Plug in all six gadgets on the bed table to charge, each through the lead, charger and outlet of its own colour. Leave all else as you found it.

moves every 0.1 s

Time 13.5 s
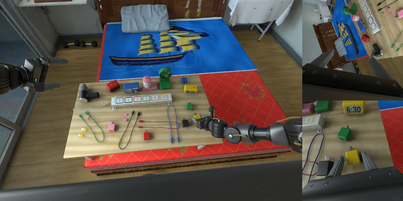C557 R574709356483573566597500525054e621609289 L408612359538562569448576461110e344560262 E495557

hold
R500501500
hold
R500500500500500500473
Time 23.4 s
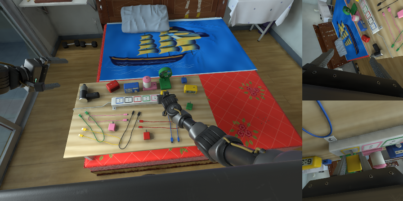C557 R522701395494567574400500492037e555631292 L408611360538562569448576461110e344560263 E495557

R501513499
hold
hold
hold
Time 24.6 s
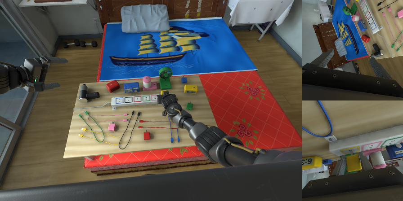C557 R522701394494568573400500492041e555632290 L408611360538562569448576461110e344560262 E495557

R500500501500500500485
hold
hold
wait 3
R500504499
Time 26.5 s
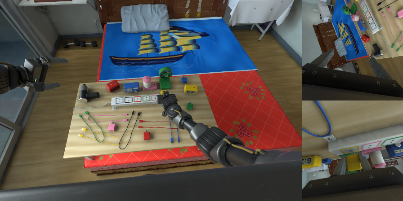C557 R521700393494566575400500492037e557632289 L408612359538562569448576461110e344560261 E495557

R502494498
R502497497501500500500
hold
hold
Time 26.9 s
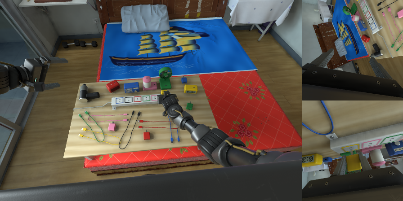C557 R522699393494566575400500492037e558633289 L408611360538562569448576461110e344560262 E495557

hold
hold
R500499499
hold
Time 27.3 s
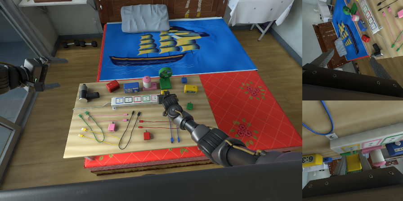C557 R522699393494566575400500492037e558633288 L408611359538562569448576461110e344560262 E495557

hold
R500503500
R500506500
R500507500
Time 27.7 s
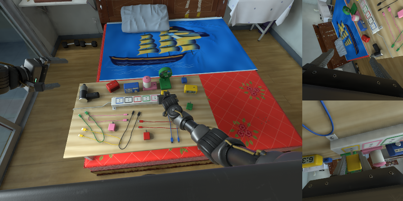C557 R522700393494566575400500492037e557633289 L408612359538562569448576461110e344560262 E495557

R500506500
R500506499
R501507499
R501508499
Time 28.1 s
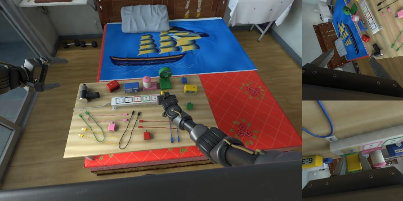C557 R522701394494565576400500492037e556632290 L408611360538562569448576461110e344560263 E495557

hold
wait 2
R501505499
R501502498
hold
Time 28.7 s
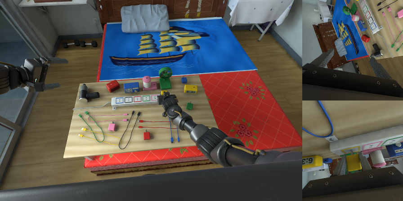C557 R522701393494565576400500492037e557632289 L408612359538562569448576461110e344560262 E495557

hold
R501502497
hold
R501503498
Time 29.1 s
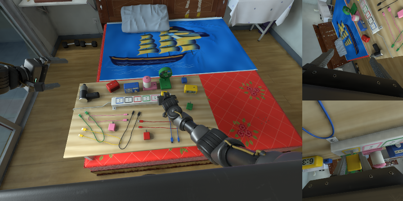C557 R522701393494565575400500492037e557633288 L408611360538562569448576461110e344560262 E495557

R500503500
R500504500
R500504500
hold
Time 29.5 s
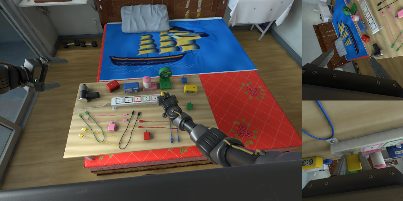C557 R522702393494565576400500492037e556632289 L408611360538562569448576461110e344560262 E495557

hold
hold
R501501500
R500500500500499500510
R500499500500499500504
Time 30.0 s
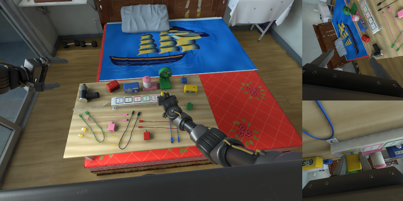C557 R522702393494565575400500492037e557632289 L408612359538562569448576461110e344560262 E495557

R500498500
R500493500
R501489500
R500490500
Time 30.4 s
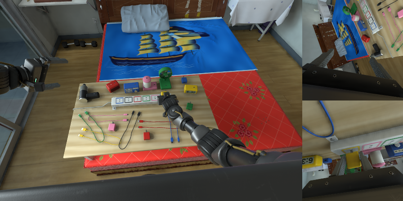C557 R522700393493565575400500491041e558633288 L408612359538562569448576461110e344560262 E495557

hold
hold
R500500500500500500485
hold
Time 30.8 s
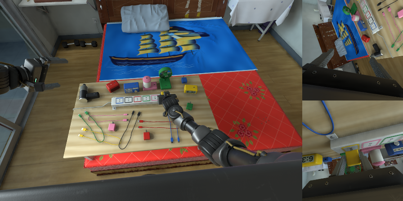C557 R522699393493565575400500491039e558633287 L408612359538562569448576461110e344560262 E495557

hold
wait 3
R500503500
R500507500
R500511500
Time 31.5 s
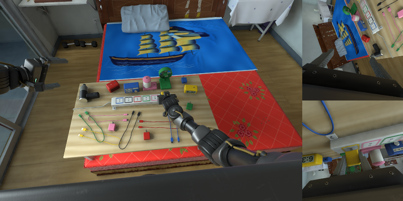C557 R522699393493565576400500491037e558633288 L408611360538562569448576461110e344560263 E495557

R500513500
R500514500
R501516500498500500500
R501517500
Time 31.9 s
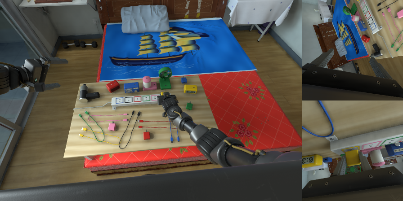C557 R522700394494564577400500492037e556633290 L408611360538562569448576461110e344560264 E495557

hold
hold
hold
hold
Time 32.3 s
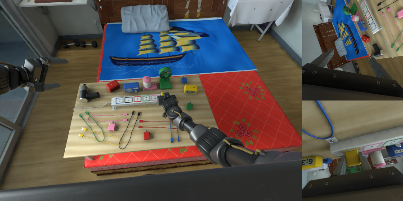C557 R522702394493564577400500492037e556632290 L408611360538562569448576461110e344560263 E495557

R500505500
R500501500
R500499500
R500499500499500500510
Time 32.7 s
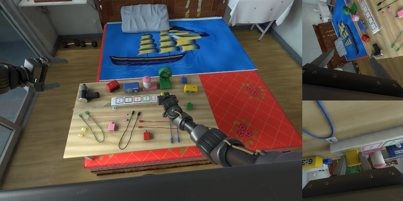C557 R522701392494566575400500492037e557633288 L408612359538562569448576461110e344560262 E495557

hold
hold
hold
hold
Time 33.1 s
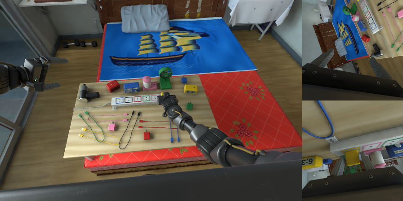C557 R522701393494566575400500492047e557632289 L408611360538562569448576461110e344560262 E495557

R501498498
R501494494
R501489489
R501484486
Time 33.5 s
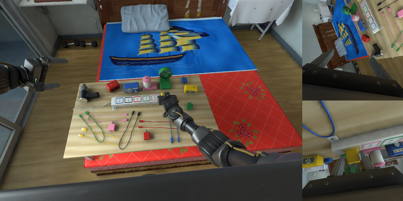C557 R522700392494566575400500492047e559634286 L408612359538562569448576461110e344560262 E495557

R502479485
R502477486
R501480489e514504490
R500486492
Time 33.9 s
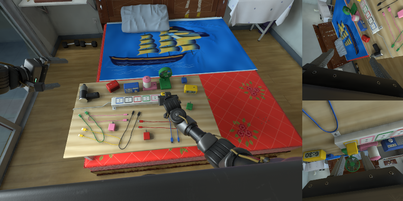C557 R523691386494566575400500492047e565637280 L408611360538562569448576461110e344560262 E495557

hold
R500498499
hold
hold
hold
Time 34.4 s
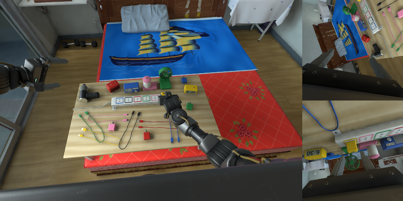C557 R523689385494566575400500492047e566637279 L408612359538562569448576461110e344560262 E495557

R507498497499501500507
R515496494498504500500
R530496489495508501500
R541498485493512501500
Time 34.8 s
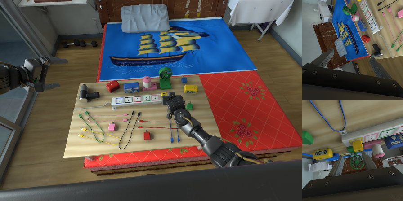C557 R531688381498569572400499499054e569638277 L408612359538562569448576461110e344560262 E495557

R550503482491514501500
R552507482491515501500
R553513483491515501500
R551517485492515500500
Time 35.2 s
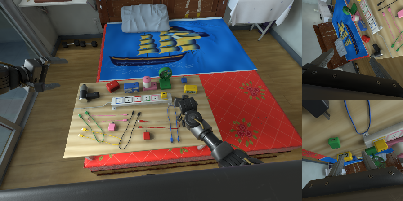C557 R548690375509576564401498516054e575639271 L408612360538562569448576461110e344560262 E495557

R543520490494513500500
R533520495496510500500
R521517499497506500500
R512513501498503499500
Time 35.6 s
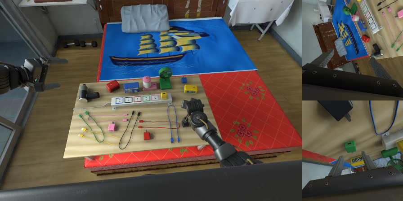C557 R563698372518581556405500531054e577639269 L408612359538562569448576461110e344560262 E495557

hold
R501503500
hold
hold
hold
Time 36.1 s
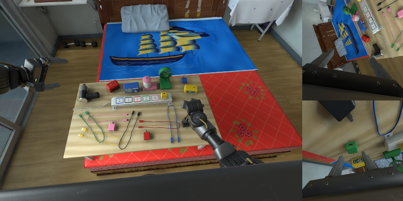C557 R563700373519581556405500531054e576639270 L408612360538562569448576461110e344560262 E495557

R501503502
R501507504
R502512506
R502515507
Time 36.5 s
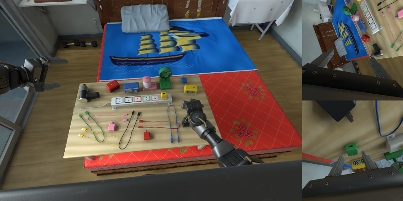C557 R564703374519581556405501531054e575639272 L408612359538562569448576461110e344560262 E495557

R502515506
R501514505
R501511503
R501509503
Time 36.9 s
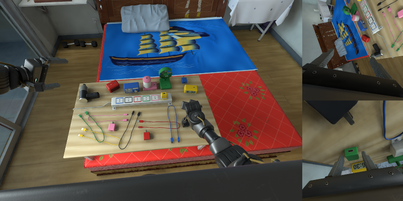C557 R564708376519581556405501531054e573638275 L408612359538562569448576461110e344560262 E495557

R501506501
R500504501
R500502500
hold
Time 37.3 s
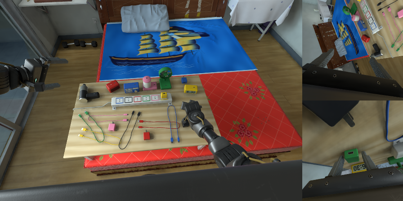C557 R565710377519581556405500531054e572638276 L408612359538562569448576461110e344560262 E495557

hold
R500500500500500500472
hold
hold
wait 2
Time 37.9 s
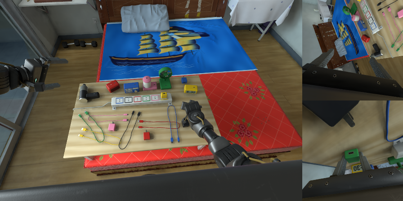C557 R564710377519581556405500531037e572638276 L408612359538562569448576461110e344560262 E495557

hold
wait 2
R500494500
R500487500e509501496
R501476500e513501494
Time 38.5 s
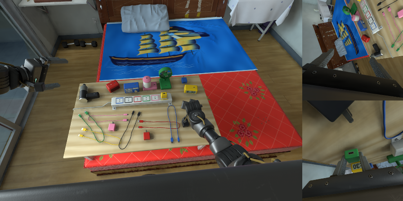C557 R564706376519581556405500531037e573638275 L408611359538562569448576461110e344560262 E495557

R501467499
R501459500
R500458500
R500462500
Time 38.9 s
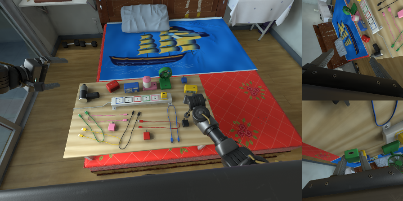C557 R565691376519581556405500531037e578638273 L408611360538562569448576461110e344560262 E495557

R500469500
R500477501
R501484501
R500492500
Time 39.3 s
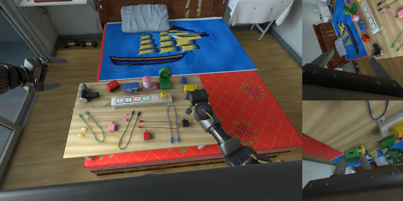C557 R565682376519581556405500531037e581637274 L408611359538562569448576461110e344560262 E495557

hold
hold
hold
B500500501
B500500510
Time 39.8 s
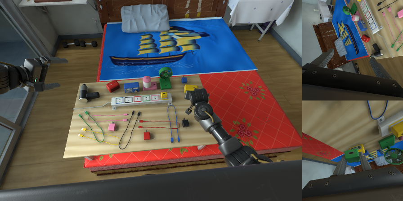C557 R565682376519581556405500531037e581637274 L408611359538562569448576461110e344560262 E495557

B500500527
R498500500 L498500499 B500500546
R497499500 B500500559
L496500498 B500500564
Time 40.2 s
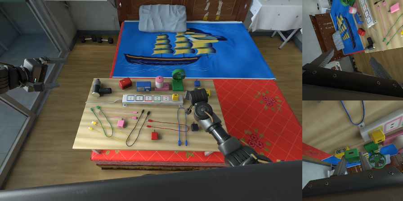C557 R564682376518581556405500531037e580637274 L407611359538562569448576461110e343560262 E495557

B500500560
L501499499 B500500549
B500500532
L504499501
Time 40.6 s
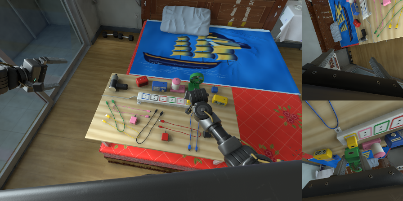C557 R564682377519581556405501531037e581637274 L407611359538562569448576461110e344560263 E495557

R503500500 L504500502
hold
R501500500
hold
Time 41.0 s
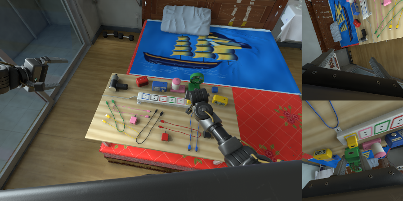C557 R565682376519581556405500531037e581637274 L408611359538562569448576461110e344560262 E495557

hold
hold
L500500500
hold
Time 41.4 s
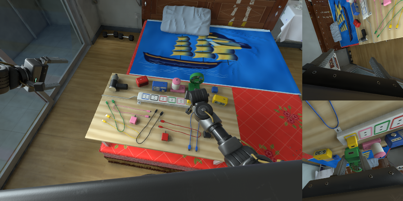C557 R565682376519581556405500531037e581637274 L408611359538562569448576461110e344560262 E495557

hold
hold
R499499499500497498500
R497500499499493495500
R495500499499487491500
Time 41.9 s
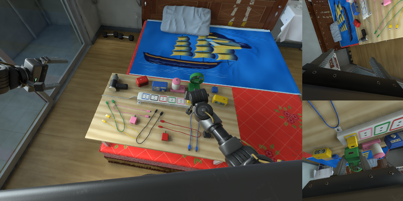C557 R564682376519580556404503527037e582637274 L408611360538562569448576461110e344560262 E495557

R493500500498481487500
R491499499498476483500
R489499499497472480500
R488499498497471479500
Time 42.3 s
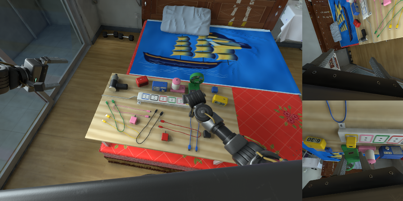C557 R561682376519578560403525497037e589634277 L408611359538562569448576461110e344560262 E495557

R487499499497471478500
R487500498497471478500
R488500499497471477500
R488499499497472477500
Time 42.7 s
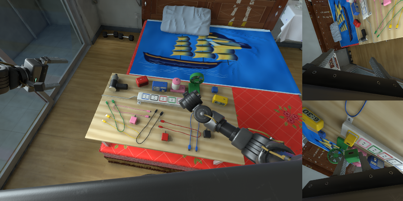C557 R556682376518575564424552460037e596629283 L408611359538562569448576461110e344560262 E495557

R488499499497472477500
R488500499497473477500
R488500499498473476500
R488500499498473476500
